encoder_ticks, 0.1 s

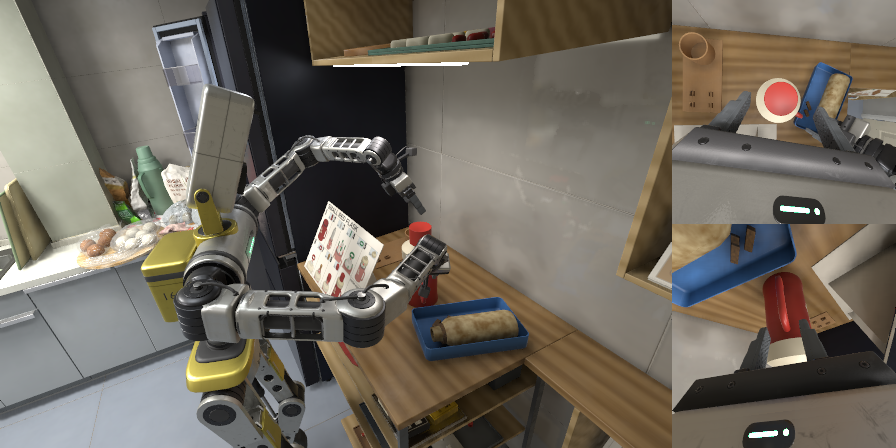R joints 84 15 -89 64 106 -55 -37, 569 52 1009, 12 59 -79, -98 19 -1, 42. L joints 118 34 -103 87 -94 79 61, 576 173 1186, 50 7 -87, 14 -99 0, 88. Torso joints 468. Base. Camera 302 -752 1630, 3 89 -46, 99 -9 -12
3006,2215,1034,2778,3253,1422,1630,42,3388,2433,877,3042,984,2948,2746,88,468,0,0,2048

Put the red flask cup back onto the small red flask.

3058,2295,1005,2902,3236,1413,1656,42,3413,2423,892,3016,1008,2979,2724,88,468,0,0,2048
